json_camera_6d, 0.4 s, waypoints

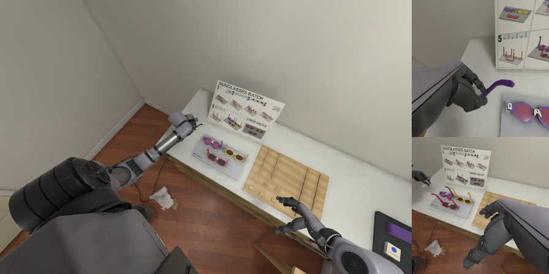R 268 282 512, -57 38 73, 44 -61 66, 96, tips 15 -12 123, 26 105 124, 5 106 125, -16 106 122, -40 102 103. L -74 -65 906, 30 56 77, 7 79 -60, 1, tips 14 -34 124, 21 -56 126, 5 -45 63, -12 -43 55, -28 -40 51. Base. Head 46 65. Camera 1727, 0 -42 -91
{"right": {"position": [0.268, 0.282, 0.512], "rotation": [-0.694, -0.697, -0.179, 0.443, -0.610, 0.657], "gripper": 0.096, "thumb": [0.015, -0.012, 0.123], "index": [0.026, 0.105, 0.124], "middle": [0.005, 0.106, 0.125], "ring": [-0.016, 0.106, 0.122], "little": [-0.040, 0.102, 0.103]}, "left": {"position": [-0.074, -0.065, 0.906], "rotation": [0.951, -0.234, -0.200, 0.069, 0.794, -0.604], "gripper": 0.001, "thumb": [0.014, -0.034, 0.124], "index": [0.021, -0.056, 0.126], "middle": [0.005, -0.045, 0.063], "ring": [-0.012, -0.043, 0.055], "little": [-0.028, -0.040, 0.051]}, "base": [0.000, 0.000, 0.000], "head": [0.794, 1.137]}

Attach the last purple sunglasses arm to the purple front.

{"right": {"position": [0.268, 0.282, 0.512], "rotation": [-0.694, -0.697, -0.179, 0.443, -0.610, 0.657], "gripper": 0.096, "thumb": [0.015, -0.012, 0.123], "index": [0.026, 0.105, 0.124], "middle": [0.005, 0.106, 0.125], "ring": [-0.016, 0.106, 0.122], "little": [-0.040, 0.102, 0.103]}, "left": {"position": [-0.028, -0.031, 0.912], "rotation": [0.699, -0.312, -0.643, -0.236, 0.749, -0.619], "gripper": 0.000, "thumb": [0.018, -0.047, 0.120], "index": [0.020, -0.044, 0.121], "middle": [0.005, -0.044, 0.063], "ring": [-0.012, -0.042, 0.056], "little": [-0.027, -0.040, 0.051]}, "base": [0.000, 0.000, 0.000], "head": [0.794, 1.137]}
